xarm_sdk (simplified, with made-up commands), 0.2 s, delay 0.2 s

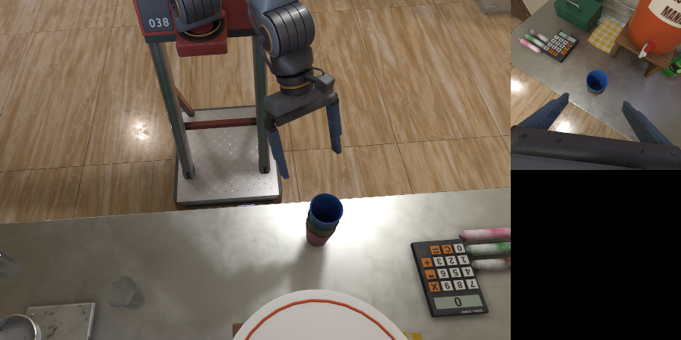R 641 260 283, 42 18 -89, 40 -92 0, 120. Camera 1038 138 938, -50 0 -87, 6 100 -3
arm.set_servo_cartesian([641.5, 260.0, 282.6, 179.9, -27.0, 23.8])
arm.set_gripper_position(798)

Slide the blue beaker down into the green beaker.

arm.set_servo_cartesian([634.4, 256.5, 287.6, 179.8, -26.6, 23.8])
